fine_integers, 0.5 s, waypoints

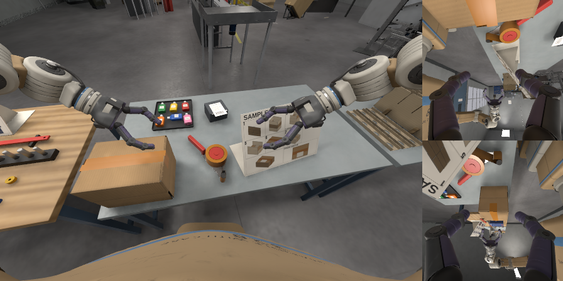R 374 -160 316, 0 71 -71, -100 0 0, 80, tips 0 -49 146, 0 48 147. L 373 173 316, 1 -71 -70, 100 1 0, 79, tips 0 48 146, 0 -48 146. Base. Head 0 52. Camera 95 1 637, 61 0 -79, 0 -100 0
37440,-16007,31620,-17626,17576,7301,7977,0,-4854,14604,0,4783,14702,37285,17345,31636,17468,17614,-7262,7890,0,4799,14557,0,-4751,14636,0,0,0,-12,9079

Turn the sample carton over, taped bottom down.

37437,-16012,31615,-17446,17644,7264,8015,0,-4863,14640,0,4813,14701,37286,17335,31632,17472,17621,-7258,7929,0,4812,14556,0,-4783,14635,-3419,6265,340,-41,9091
